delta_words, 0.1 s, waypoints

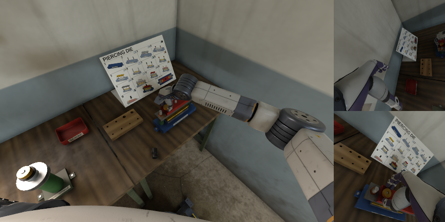R -3 527 464, 0 100 2, -53 -2 85, 32, tips 15 24 124, 24 70 126, 6 70 125, -10 40 62, -22 40 55. L -461 138 308, 0 100 0, -16 0 -99, 96, tips 15 12 123, 21 -106 124, 4 -106 125, -13 -107 122, -28 -104 102. Base. Head 9 51. Camera 1518, 0 77 63, 100 0 0

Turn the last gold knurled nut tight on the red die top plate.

R away 1 ccw 23 close 1t500500500i500501500m500500500r500500501l501499504 L right 0 B500500500 E499500
